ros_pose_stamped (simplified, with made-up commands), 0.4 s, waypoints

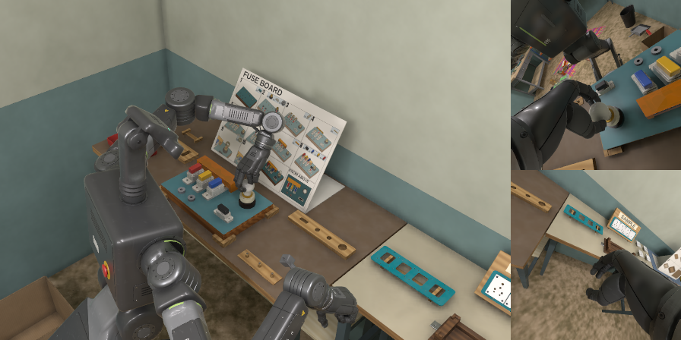R 361 -416 172, 0 0 -100, 100 0 0, 28, tips 15 25 125, 24 68 125, 7 68 125, -10 41 66, -21 39 59. L 445 180 127, 0 0 -100, 94 34 0, 35, tips 16 -22 124, 24 -72 125, 6 -71 125, -10 -43 56, -22 -42 51. Base. Camera -205 -1044 1272, 38 69 -62, 88 -48 1
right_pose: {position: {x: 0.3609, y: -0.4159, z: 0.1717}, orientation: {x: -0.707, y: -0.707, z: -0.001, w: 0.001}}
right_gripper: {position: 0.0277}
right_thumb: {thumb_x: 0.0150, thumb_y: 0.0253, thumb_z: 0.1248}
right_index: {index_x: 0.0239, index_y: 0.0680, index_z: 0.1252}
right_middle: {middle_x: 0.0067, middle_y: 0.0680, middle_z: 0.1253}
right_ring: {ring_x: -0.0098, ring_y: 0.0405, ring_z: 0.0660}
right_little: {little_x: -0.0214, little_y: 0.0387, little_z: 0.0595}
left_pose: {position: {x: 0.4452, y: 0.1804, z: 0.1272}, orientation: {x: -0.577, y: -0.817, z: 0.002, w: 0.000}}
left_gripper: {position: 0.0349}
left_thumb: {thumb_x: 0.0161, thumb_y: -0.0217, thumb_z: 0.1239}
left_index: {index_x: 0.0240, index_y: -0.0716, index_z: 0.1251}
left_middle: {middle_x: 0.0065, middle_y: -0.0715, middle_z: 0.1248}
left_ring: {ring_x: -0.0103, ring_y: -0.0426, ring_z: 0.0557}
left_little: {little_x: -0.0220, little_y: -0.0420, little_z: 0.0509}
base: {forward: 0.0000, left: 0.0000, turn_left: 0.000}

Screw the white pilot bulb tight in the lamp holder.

right_pose: {position: {x: 0.3608, y: -0.4157, z: 0.1716}, orientation: {x: -0.707, y: -0.707, z: -0.001, w: 0.002}}
right_gripper: {position: 0.0282}
right_thumb: {thumb_x: 0.0152, thumb_y: 0.0254, thumb_z: 0.1248}
right_index: {index_x: 0.0237, index_y: 0.0684, index_z: 0.1258}
right_middle: {middle_x: 0.0067, middle_y: 0.0682, middle_z: 0.1253}
right_little: {little_x: -0.0212, little_y: 0.0386, little_z: 0.0595}
left_pose: {position: {x: 0.4449, y: 0.1778, z: 0.1274}, orientation: {x: -0.583, y: -0.813, z: 0.003, w: -0.002}}
left_gripper: {position: 0.0199}
left_thumb: {thumb_x: 0.0156, thumb_y: -0.0361, thumb_z: 0.1210}
left_index: {index_x: 0.0235, index_y: -0.0650, index_z: 0.1241}
left_middle: {middle_x: 0.0065, middle_y: -0.0659, middle_z: 0.1238}
left_ring: {ring_x: -0.0106, ring_y: -0.0421, ring_z: 0.0562}
left_little: {little_x: -0.0216, little_y: -0.0420, little_z: 0.0509}
